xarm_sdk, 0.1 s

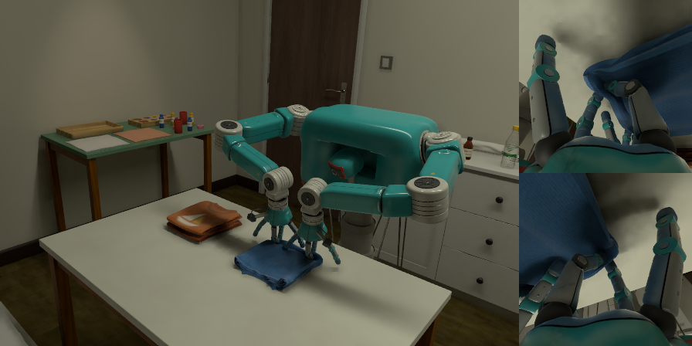R 392 -72 24, -14 -5 -99, -94 -30 15, 0, tips 0 -7 123, 80 0 120, 0 6 126, -79 0 120. L 396 58 23, -15 -5 -99, 94 30 -16, 2, tips 0 7 122, 79 0 121, 0 -8 124, -85 0 117. Base. Camera 1322 646 655, -71 -62 -33, -66 75 3
right.set_servo_cartesian([392.3, -72.0, 23.8, 171.3, -0.1, -72.3])
right.set_gripper_position(0)
right.move_thumb(0.0, -7.2, 123.4)
right.move_index(80.0, 0.0, 120.0)
right.move_middle(0.0, 6.0, 126.2)
right.move_ring(-79.3, 0.0, 119.8)
left.set_servo_cartesian([395.8, 57.7, 23.0, -170.8, -0.1, 107.5])
left.set_gripper_position(14)
left.move_thumb(0.0, 7.3, 122.2)
left.move_index(79.3, 0.0, 120.6)
left.move_middle(0.0, -8.3, 124.3)
left.move_ring(-85.2, 0.0, 117.4)
base.move(0.0, 0.0, 0.0)

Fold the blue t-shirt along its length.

right.set_servo_cartesian([394.3, -72.5, 33.4, 172.6, -0.2, -72.3])
right.move_thumb(0.0, 9.6, 113.1)
right.move_index(76.7, 0.0, 121.5)
right.move_middle(0.0, -22.7, 106.7)
right.move_ring(-75.6, 0.0, 122.2)
left.set_servo_cartesian([396.9, 57.8, 33.5, -171.9, -0.3, 107.5])
left.set_gripper_position(0)
left.move_thumb(0.0, -6.6, 113.2)
left.move_index(78.6, 0.0, 120.9)
left.move_middle(0.0, 18.2, 106.2)
left.move_ring(-84.2, 0.0, 118.4)
base.move(0.1, 0.0, 0.0)
